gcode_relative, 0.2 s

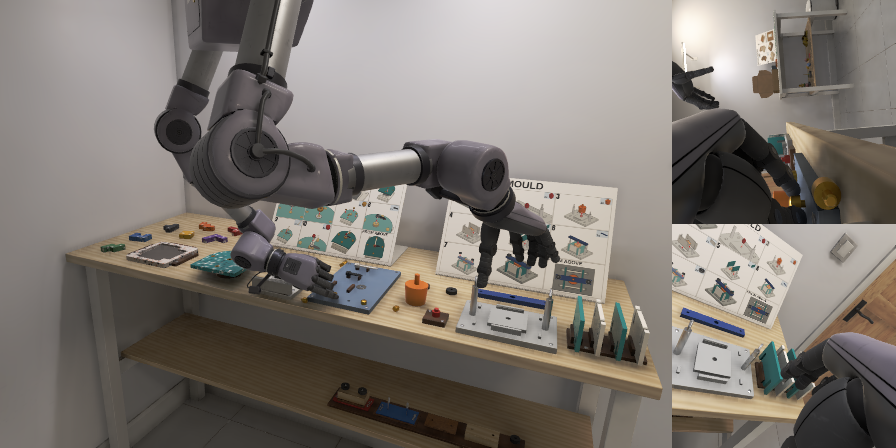R 359 -321 221, 13 3 -99, 96 26 14, 96, tips 15 -12 123, 26 105 124, 5 106 125, -16 106 122, -40 102 103. L 207 75 28, 86 2 -51, -15 96 -22, 2, tips 16 -33 125, 21 -57 126, 5 -44 67, -12 -41 60, -27 -39 55. Base. Camera -177 -902 511, 36 89 -28, 93 -37 2

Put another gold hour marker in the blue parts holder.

T2 G91 G1 X0.0 Y0.0 Z0.0 A0.0 B0.0 C0.0 S0.0
T2 M100 (thumb) -1.3 4.9 1.9
T2 M100 (index) 0.0 -4.4 2.2
